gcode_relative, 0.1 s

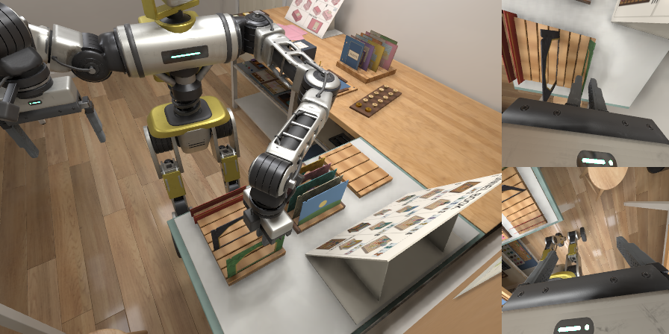R 298 -286 340, 0 0 -100, 0 -100 0, 110. L 539 39 155, 0 0 -100, 99 13 0, 14. Base. Camera 795 -110 700, -62 27 -73, 38 92 2

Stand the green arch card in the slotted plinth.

T2 G91 G1 X-0.3 Y-0.4 Z-9.3
